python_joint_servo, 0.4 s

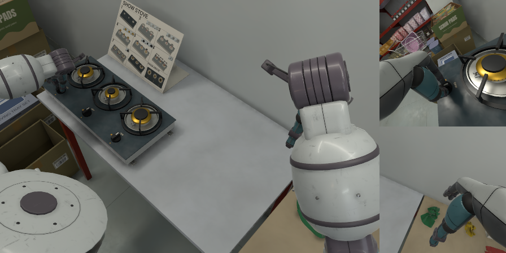R joints 136 36 -51 95 72 -115 48, 717 -171 582, 0 0 -100, 100 0 0, 119, tips 21 -14 152, 30 130 154, 6 130 155. L joints 118 103 -93 104 52 -96 107, 434 839 99, -2 3 -100, 28 -96 -4, 4, tips 21 -40 153, 24 -74 155, 8 -55 79. Torso joints 364. Base. Camera 188 -366 1183, 40 48 -78, 77 -63 1
right.servo_j([2.373, 0.631, -0.891, 1.651, 1.253, -2.003, 0.839])
right.gripper.move(0.119)
right.move_thumb(0.021, -0.014, 0.152)
right.move_index(0.030, 0.130, 0.154)
right.move_middle(0.006, 0.130, 0.155)
left.servo_j([2.065, 1.802, -1.625, 1.818, 0.906, -1.668, 1.871])
left.gripper.move(0.004)
left.move_thumb(0.021, -0.040, 0.153)
left.move_index(0.024, -0.074, 0.155)
left.move_middle(0.008, -0.055, 0.079)
torso.move(0.364)
base.move(0.000, 0.000, 0.000)

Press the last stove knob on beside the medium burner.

right.servo_j([2.374, 0.626, -0.894, 1.647, 1.251, -2.003, 0.840])
left.servo_j([2.048, 1.795, -1.644, 1.807, 0.906, -1.637, 1.889])
left.gripper.move(0.000)
left.move_thumb(0.022, -0.055, 0.149)
left.move_index(0.026, -0.059, 0.150)
left.move_middle(0.008, -0.055, 0.078)
